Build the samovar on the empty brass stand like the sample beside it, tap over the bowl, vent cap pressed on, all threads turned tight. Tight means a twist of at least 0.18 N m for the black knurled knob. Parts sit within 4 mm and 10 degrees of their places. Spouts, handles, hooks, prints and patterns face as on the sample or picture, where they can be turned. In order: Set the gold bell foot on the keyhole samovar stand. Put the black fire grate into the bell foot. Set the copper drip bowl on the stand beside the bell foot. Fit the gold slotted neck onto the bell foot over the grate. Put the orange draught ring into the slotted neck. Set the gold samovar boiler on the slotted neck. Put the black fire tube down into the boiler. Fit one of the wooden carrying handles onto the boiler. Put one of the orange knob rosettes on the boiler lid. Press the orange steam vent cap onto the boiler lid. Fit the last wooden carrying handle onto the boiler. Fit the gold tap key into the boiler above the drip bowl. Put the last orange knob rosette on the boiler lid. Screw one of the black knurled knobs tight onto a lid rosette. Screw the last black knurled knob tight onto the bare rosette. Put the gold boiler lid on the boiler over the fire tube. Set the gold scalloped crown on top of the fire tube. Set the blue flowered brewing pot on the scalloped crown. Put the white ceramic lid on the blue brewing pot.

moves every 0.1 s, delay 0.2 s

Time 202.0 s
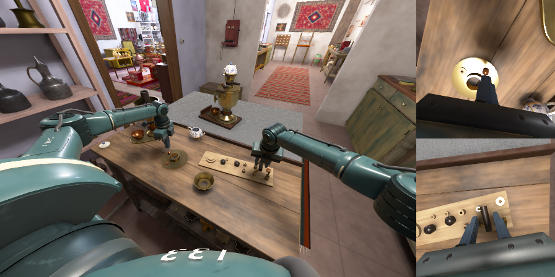C537 R561621358509597524593501463033e582554276 L447617389499600500523500597000e408550326 E530538

L500477500
L500487500
L500494500
hold
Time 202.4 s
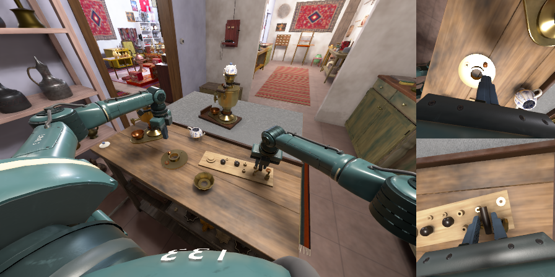C537 R561622358509597524593501463016e582554276 L447605389499600500523500597000e407547325 E530538

hold
hold
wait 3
R500494500 L505501498500503500524
R500488500 L512501496500506500500e504497504
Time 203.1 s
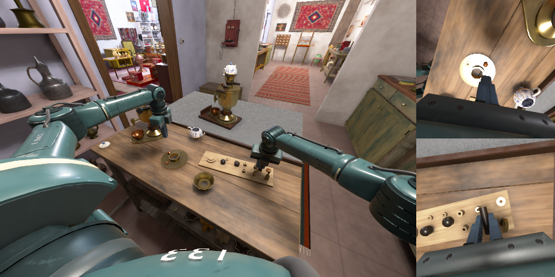C537 R561622358509597524593501463014e582554276 L447604389499600500523500597000e407547325 E530538

R501482499 L522501493500511501500
R503478497 L531502489501516502500
R511474488 L540504486501520503500
R518473478 L545504484501523503500
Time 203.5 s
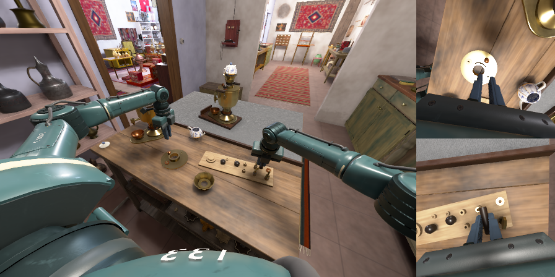C537 R561616357509597524593501463014e584550275 L454604387498600500536500593023e410547327 E530538

R527476470 L548503483502525502500
R531480465e543484470 L548503483502525502500
R533484462e540485468 L548504483502525502500e525502512
R534487461 L549503484502525502500e528499512
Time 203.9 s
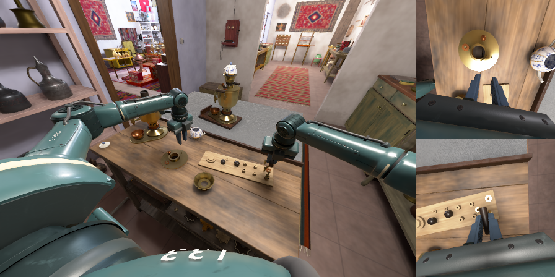C537 R570605347509596525593501463014e601543265 L474606380495600504566500575024e419549332 E530538

R534488461 L549503484503524501500
R534489460 L549504483503524501500
R534489461499500500500 L549504483503525501500
R534488462 L549503484503525501500
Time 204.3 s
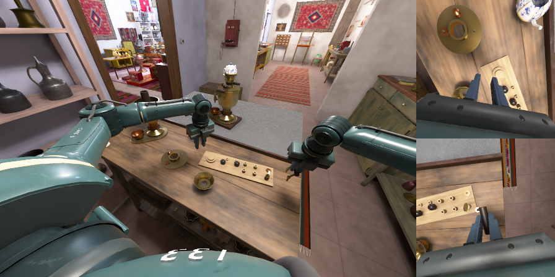C537 R584599329509596525593501463014e617539248 L496608372495599510589500545024e432550337 E530538

R529489466 L549503484503525500500
R524490472 L549504484503525500500
R517492481 L550504483503525500500
R511495489 L550504483503524499500e537498501
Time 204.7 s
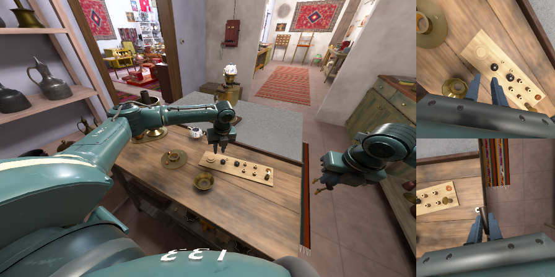C537 R598594314509597525593501463014e625538231 L518609365498599516600500507024e448552339 E530538

R505498495e503496494 L549503484503524499500e537498499
L549503484503525499500
L550503483503525498500
L549504483502524498500
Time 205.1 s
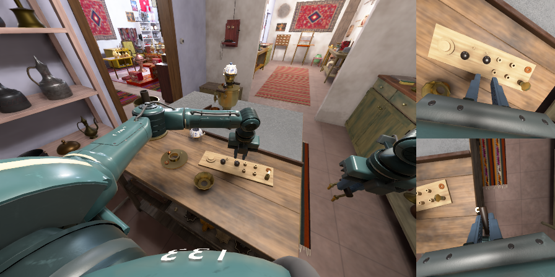C537 R602592309509597524593501463014e626536227 L540611357505598519595501470024e465552339 E530538

L544503484502521498500
L536502487502518498500
L525501491502513498500
L515501495501508499500
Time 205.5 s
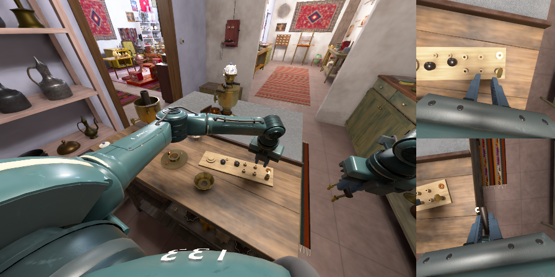C537 R602592309509597524593501463014e626537227 L560612350514597519579500439024e479553335 E530538

L507501498
hold
L500500500
hold
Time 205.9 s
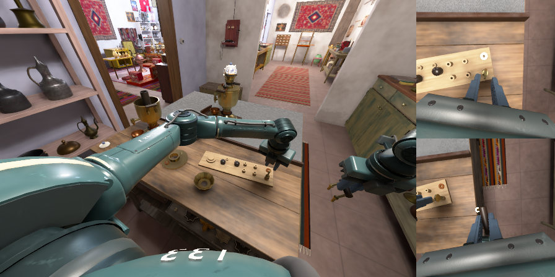C537 R602592309509597524593501463014e626537227 L566613348517597519573500431024e482554333 E530538

hold
L501502500500499500500
L501506501500497500500
L502512502500495500500
L502516502500494499500
L502518501500495499500
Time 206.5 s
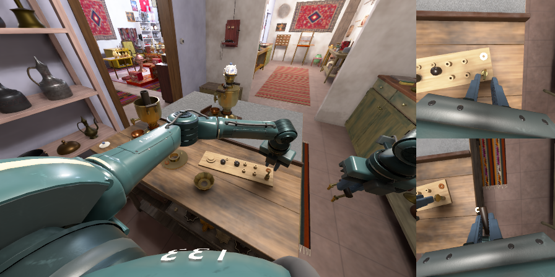C537 R602592309509597524593501463014e626537227 L567614349517597519575500434024e483555333 E530538

L501518501
L500514500
L500509500
L500505500
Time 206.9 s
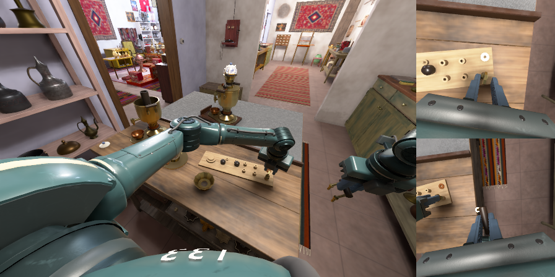C537 R602592309509597524593501463014e626537227 L567622349516597520578500438024e484559331 E530538

hold
hold
L500500500500500500476
hold
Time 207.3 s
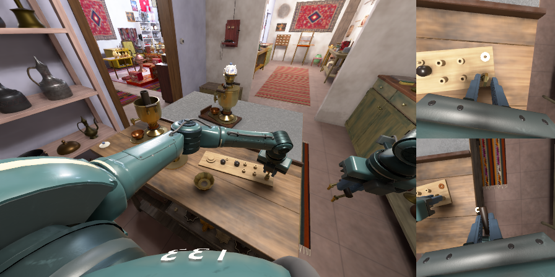C537 R602592309509597524593501463014e626537227 L567624349516597520578500438024e484560331 E530538

hold
hold
hold
hold
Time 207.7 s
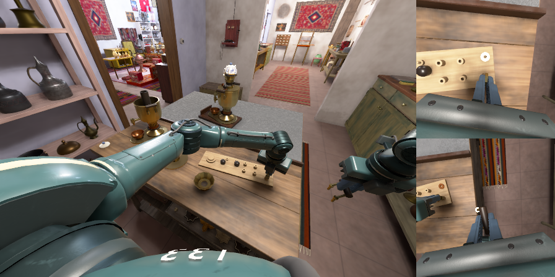C537 R602592309509597524593501463014e626537227 L567624349516597520578500438005e484560331 E530538

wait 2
R499499497500502500500 L500495500
R499497495500504500500 L500491500
R498493491500506500500 L500485500e500489503
R497489486500509500500 L500481500
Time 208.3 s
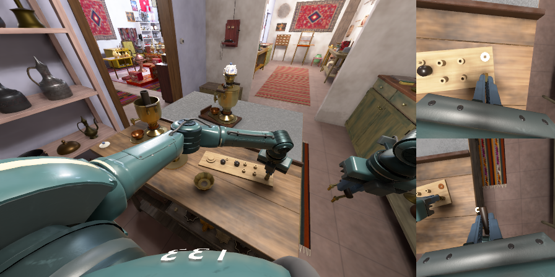C537 R602591308510597524592501460014e626536227 L567622349516597520578500438005e484559331 E530538

R496486481500513500500 L500475500
R494485479500515500500 L500472500
R494484478500516500500 L500471500
R494484477499516500500 L500474500
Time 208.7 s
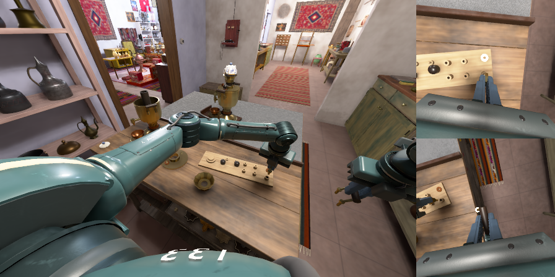C537 R600586300514596522583501444014e627534222 L567612349517597520578499438005e484553333 E530538

R495484477499516500500 L500480500
R495484478500515500500 L500488500
R495487481500513500500 L500495500
R496489485500511500500
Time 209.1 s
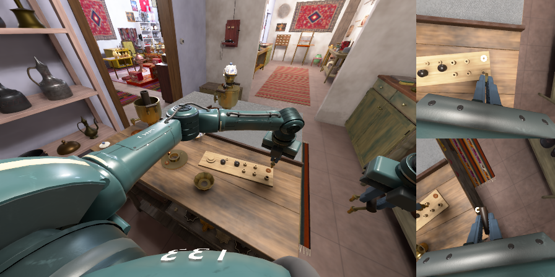C537 R597579290519596518567501426014e628531218 L567603349517597520578499438005e484549333 E530538

R497492490500508500500
R498495494500505500500
R499498497
hold
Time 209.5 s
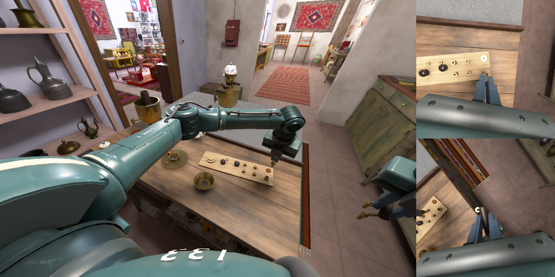C537 R596575285521596516557501418014e628530216 L567603349517597520578500438005e484549333 E530538

hold
hold
B499502506
B497507516
B494512528
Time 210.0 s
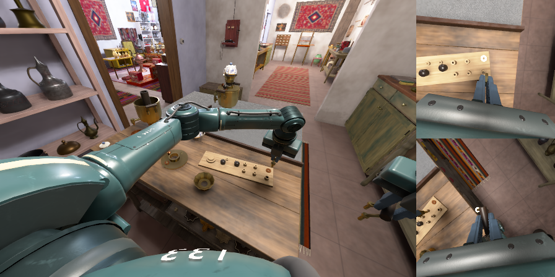C537 R596575285521596516557501418014e628530216 L567603349516597520578500438005e483549334 E530538

B491516538
B489520548
B488523557
B486526563
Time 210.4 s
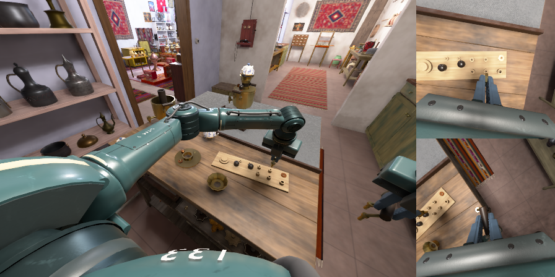C537 R596575285521596516557501418014e628530217 L567603349516597520578500438005e483549334 E530538

B484528569
L499499500 B483530573
B483530576
B483531577
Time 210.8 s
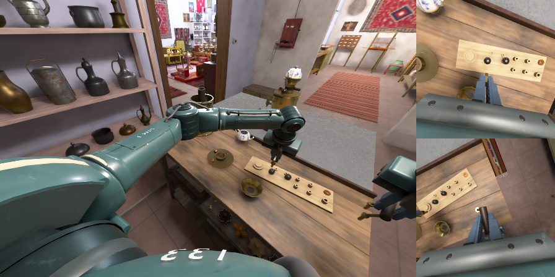C537 R596575285521596515557501418014e628530216 L567603349517597520578499438005e483549334 E530538

B483530575
B483529572
B484527568
B486525562
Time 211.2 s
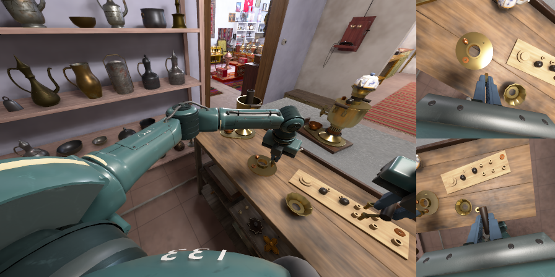C537 R596575285521596515557500418014e628530216 L567603349517597520578499438005e483549333 E530538

B488522554
B491519546
B493515535
B495510525
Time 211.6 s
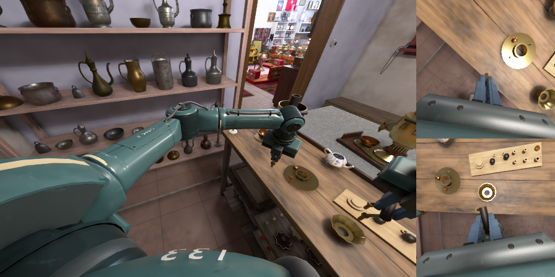C537 R596575285522596515557500418014e628530216 L567603349517597520578499438005e484549333 E530538

B497505513
B500502504
B506503500
B512507499
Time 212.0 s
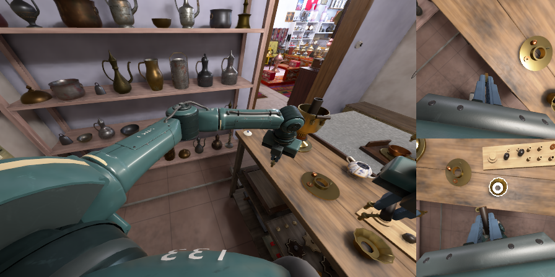C537 R596575285521596516557501418014e628530216 L567603349517597520578499438005e484549334 E530538

B519511500
B525515500
B531518500
B537521500
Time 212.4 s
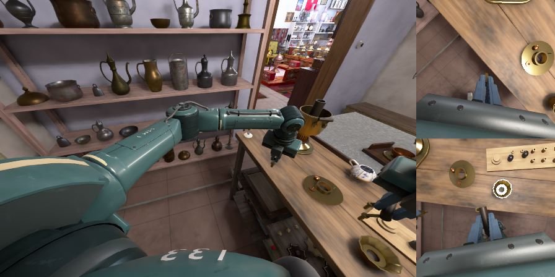C537 R596575285521596516557501418014e628530217 L567603349516597520578500438005e484549334 E530538

B542524500
B546527500
B550529500
R500500500 B554531500
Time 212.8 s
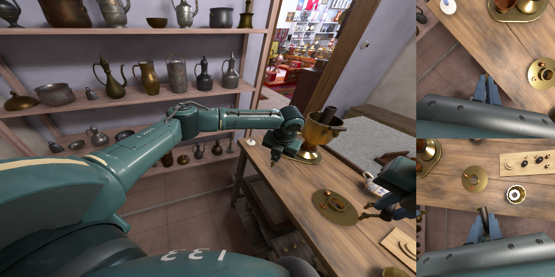C537 R596575285521596516557501418014e628530216 L567603349516597520578500438005e483549334 E530538

B556533500
B558534500
B560535500
B560534500
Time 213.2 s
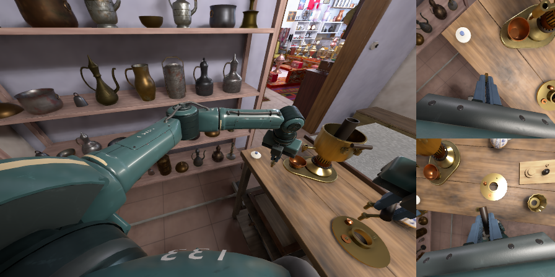C537 R596575285521596516557501418014e628530216 L567603349516597520578500438005e484549334 E530538

B560534499
B559534499
B558534500
B556533500
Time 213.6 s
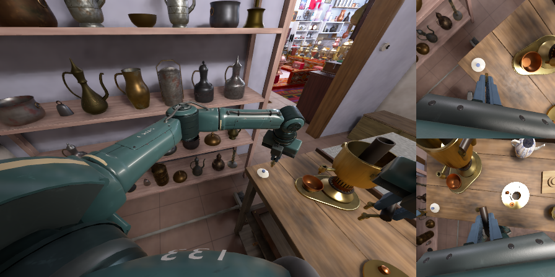C537 R596575285521596516557501418014e628530216 L567603349516597520578500438005e483549334 E530538

B553531500
B549528500
B545526500
B540523500
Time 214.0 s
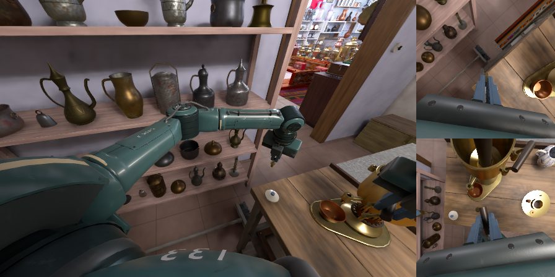C537 R596575285521596515557501418014e628530216 L567603349517597520578499438005e483549333 E530538

B536521500
B530517500
B524514500
B517510500
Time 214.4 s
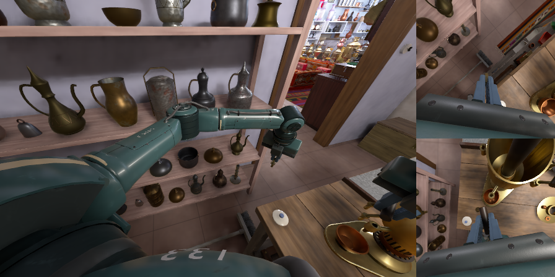C537 R596575285521596515557501418014e628530216 L567603349517597520578499438005e483549333 E530538

B511506500
hold
hold
hold
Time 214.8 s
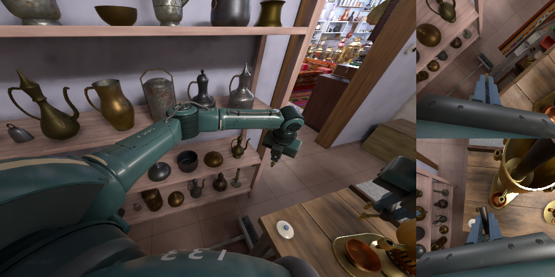C537 R596575285521596515557501418014e628530216 L567603349517597520578499438005e483549333 E530538

hold
hold
hold
hold
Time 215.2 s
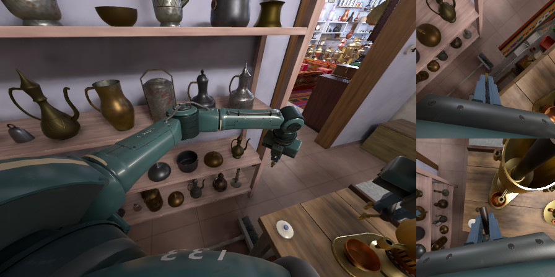C537 R596575285521596516557501418014e628530216 L567603349516597520578500438005e483549333 E530538

E494500
E472500
E440500
E407500
E386500
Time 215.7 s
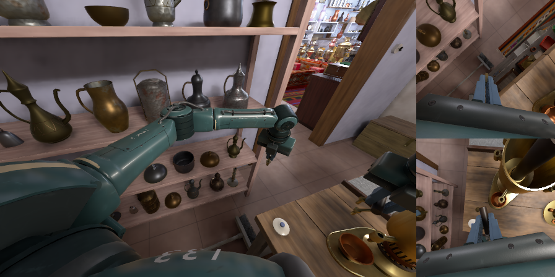C537 R590575294520596518565501424014e629530230 L555603356514597522584500446005e473549331 E524538

E380500
E392500
E420500
hold
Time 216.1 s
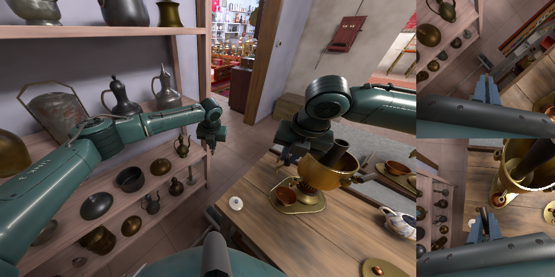C537 R548575329509596525593501464014e613530291 L488603366502597526600500493005e428549306 E495538

hold
hold
hold
hold
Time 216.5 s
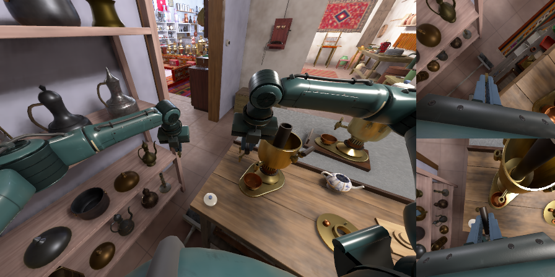C537 R532575336505596526598501479014e602530308 L467603363498597526600500508005e417549294 E486538

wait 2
R500498500500503500500
R501496501500507500500
R503493502500513500500
R504491503500519500500
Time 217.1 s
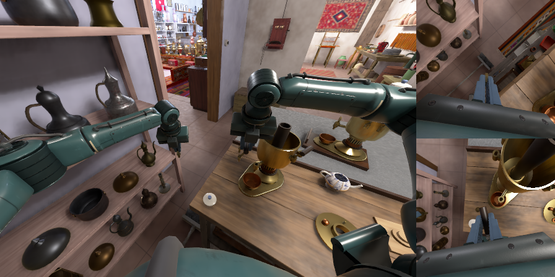C537 R532575336506596526597501474014e602529308 L467603363498597526600500508005e417549294 E486538

R505488504500525500500
R506487505500529500500
R508487506500530499500
R508488506500530499500e494485501
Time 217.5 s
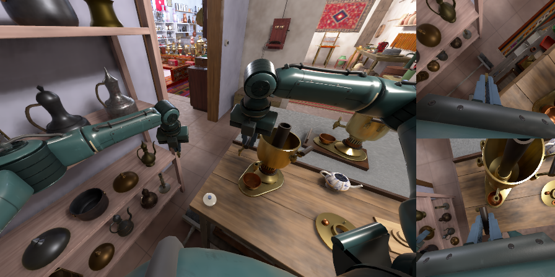C537 R534570338514597522581501441014e599527310 L467603363498597526600500509005e417549294 E486538

R508489507501530500500e494481499
R508489508501530500500e495479497
R509490508500530500500e495478496
R509490508500530500500e494481497
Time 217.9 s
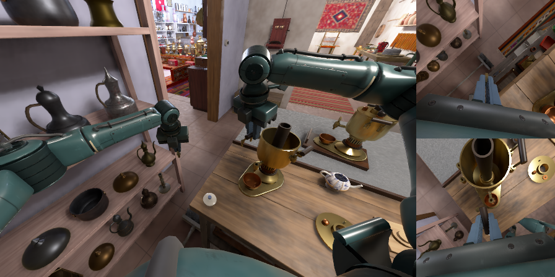C537 R538565341523597513546501411014e596519310 L467603363498597526600500508005e417549294 E486538

R509491508500530500500e495487498
R509492508500530500500e495486497
R509492509500529500500e495488498
R508492509501530500500e495492499
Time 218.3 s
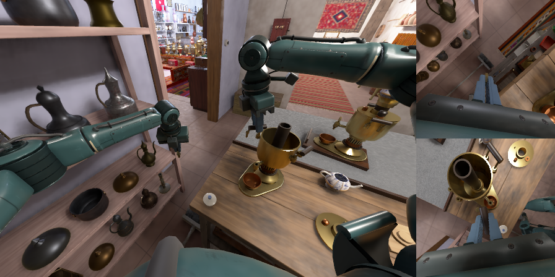C537 R542561344526597501502500400014e593512309 L467603363498597526600500508005e416549294 E486538

R508493509501530500500e495490498
R509493509500530500500e495490498
R509493509500530500500e496495500
R508494509500530500500e497499501
